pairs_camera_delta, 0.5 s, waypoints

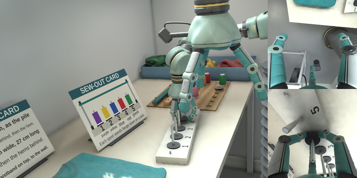R 193 113 1148, 11 95 29, 26 26 -93, 39, tips 0 -27 146, 23 14 147, -25 14 147. L 155 7 551, 11 95 29, -12 -28 95, 142, tips 0 82 147, 71 -41 147, -71 -41 147. Camera 506, -11 -95 -29

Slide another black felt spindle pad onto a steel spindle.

R: position x=+0 y=-3 z=-1 rotation rx=-0.1 ry=+0.0 rz=+0.0 grip=-14 thumb thumb_x=+0 thumb_y=+0 thumb_z=+0 index index_x=+0 index_y=-1 index_z=+0 middle middle_x=+1 middle_y=-1 middle_z=-1 | L: position x=+0 y=+0 z=+0 rotation rx=+0.0 ry=-0.1 rz=+0.0
